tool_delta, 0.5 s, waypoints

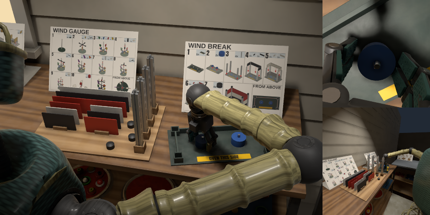R 123 1011 1112, 9 99 11, 75 0 -66, 73. Base. Camera 1040, -2 61 80, 100 3 0

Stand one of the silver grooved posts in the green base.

R506497458500499500500 B500500500
